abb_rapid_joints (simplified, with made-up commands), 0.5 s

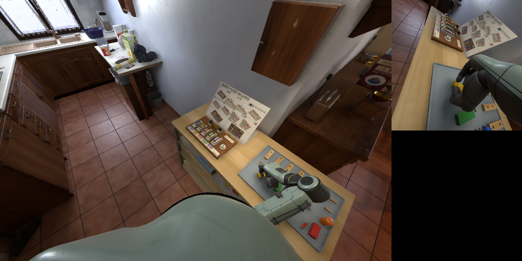R joints 48 14 110 39 -110 -60, 472 -248 895, 1 0 -100, 86 50 1, 5, tips 23 39 128, 24 74 130, 8 52 89, -13 48 80. Torso joints 637. Base. Camera 103 24 1614, 62 21 -76, 32 -95 0
MoveAbsJ [48.1,13.9,109.8,39.3,-109.7,-60.0], v10, fine, tool0;
g_MoveTo 5.4;
Set_thumb [22.6,38.8,128.1];
Set_index [23.9,74.3,130.1];
Set_middle [8.3,52.5,89.5];
Set_ring [-13.2,48.4,79.7];
Set_torso [637.5];
Set_base [0.0,0.0,0.0];

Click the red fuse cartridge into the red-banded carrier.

MoveAbsJ [62.2,17.9,102.4,40.4,-112.3,-69.2], v300, fine, tool0;
g_MoveTo 5.8;
Set_thumb [22.6,38.9,128.1];
Set_index [23.5,73.3,130.0];
Set_middle [8.2,52.5,89.7];
Set_ring [-13.2,48.4,79.8];
